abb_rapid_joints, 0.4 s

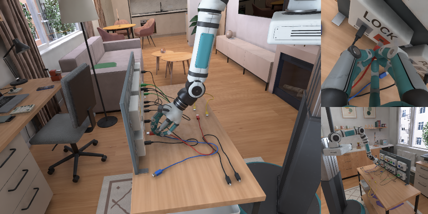R joints -46 74 94 17 -32 102, 533 443 907, 57 38 -73, 35 -91 -20, 11, tips 0 -13 145, 12 -4 145, 8 10 145, -8 13 145, -13 -5 145. Torso joints 943. Base. Camera 146 1029 1410, 45 -75 -48, -88 -47 -9
MoveAbsJ [-46.4,73.7,93.8,16.8,-31.5,102.2], vmax, fine, tool0;
g_MoveTo 11.0;
Set_thumb [0.0,-12.6,145.2];
Set_index [12.2,-4.0,144.9];
Set_middle [7.6,10.5,144.6];
Set_ring [-7.8,12.8,145.3];
Set_little [-12.9,-5.2,145.4];
Set_torso [943.2];
Set_base [0.0,0.0,0.0];

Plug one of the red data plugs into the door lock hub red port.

MoveAbsJ [-45.7,74.5,90.9,16.5,-27.3,102.2], vmax, fine, tool0;
g_MoveTo 9.1;
Set_thumb [0.0,-12.9,144.8];
Set_index [11.8,-3.9,144.6];
Set_middle [7.4,9.9,144.4];
Set_ring [-7.7,10.4,144.4];
Set_little [-11.3,-3.4,144.5];
Set_base [0.1,-0.1,0.0];
